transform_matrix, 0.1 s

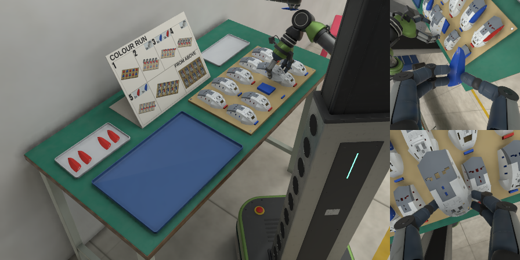R 389 95 89, 14 3 -99, 54 -84 5, 55, tips 0 -36 145, 12 37 147, -12 36 146. L 646 -4 226, -62 9 -78, 78 1 -62, 17, tips 0 18 129, 12 -16 130, -12 -16 131. Base. Camera -892 500 1050, 71 -4 -70, -5 -100 0
right matrix: 0.832 0.537 0.139 0.389 0.538 -0.842 0.034 0.095 0.135 0.047 -0.990 0.089; gripper: 0.055; thumb: 0.000 -0.036 0.145; index: 0.012 0.037 0.147; middle: -0.012 0.036 0.146
left matrix: 0.053 0.782 -0.621 0.646 0.996 0.005 0.091 -0.004 0.074 -0.623 -0.779 0.226; gripper: 0.017; thumb: 0.000 0.018 0.129; index: 0.012 -0.016 0.130; middle: -0.012 -0.016 0.131
base: 0.000 0.000 0.000

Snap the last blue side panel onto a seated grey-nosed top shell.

right matrix: 0.671 0.687 0.280 0.433 0.695 -0.714 0.087 0.081 0.259 0.136 -0.956 0.098; gripper: 0.040; thumb: 0.000 -0.017 0.141; index: 0.012 0.020 0.143; middle: -0.012 0.020 0.143
left matrix: -0.015 0.750 -0.661 0.645 1.000 0.016 -0.005 0.019 0.007 -0.661 -0.750 0.234; gripper: 0.014; thumb: 0.000 0.016 0.128; index: 0.012 -0.015 0.130; middle: -0.012 -0.015 0.130
